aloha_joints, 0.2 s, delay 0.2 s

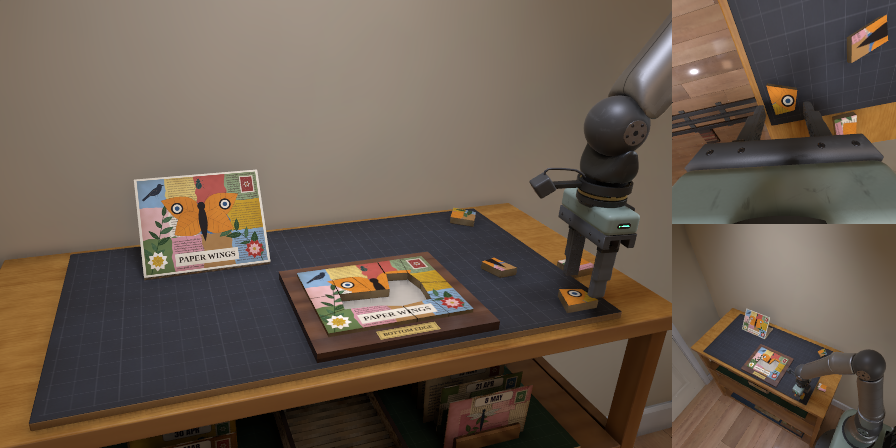R joints 8 11 2 135 -1 34 3, 378 -35 56, -1 -1 -100, -13 -99 1, 55. Torso joints 470. Base. Camera 942 545 449, -28 -87 -40, -95 30 1
[0.135, 0.188, 0.038, 2.360, -0.026, 0.599, 0.059, 0.50, 0.470, 0.000, 0.000, 0.000]

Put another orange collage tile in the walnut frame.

[0.138, 0.219, 0.039, 2.370, -0.023, 0.555, 0.054, 0.50, 0.470, 0.000, 0.000, 0.000]
